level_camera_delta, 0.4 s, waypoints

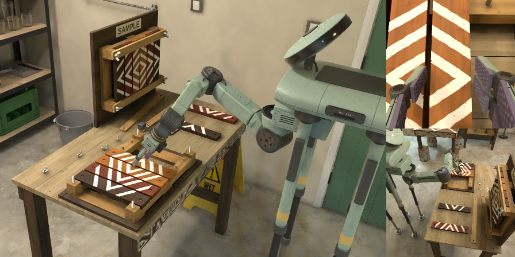R -138 922 1371, -46 86 24, 46 0 89, 61. Base. Camera 1006, 4 49 87, 100 -7 0

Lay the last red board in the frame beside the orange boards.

R505483509500500499503 B500500500
